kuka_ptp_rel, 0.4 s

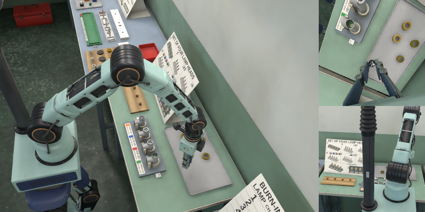R joints 11 44 4 101 -5 36 41, 529 -70 101, 0 0 -100, 71 70 0, 22. Torso joints 436. Base. Camera 203 -697 1182, 20 65 -73, 97 -25 4

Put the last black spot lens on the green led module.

PTP_REL {A1 -0.50, A2 -7.62, A3 3.44, A4 12.08, A5 -3.78, A6 -3.97, A7 -8.31}
GRIP(12.5)
